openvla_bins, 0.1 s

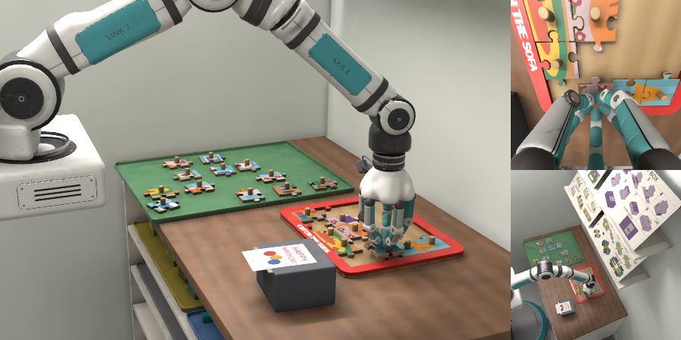R 248 134 1437, 0 94 34, 84 18 -51, 6, tips 0 -10 146, 10 -3 146, 6 9 147, -7 10 147, -11 -3 146. Base. Camera 1423, 0 -94 -34

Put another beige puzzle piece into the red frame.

128 129 129 128 128 128 10 128 128 128 128 128 128 129 127 128 128 128 128 128 128 128 128 128 128
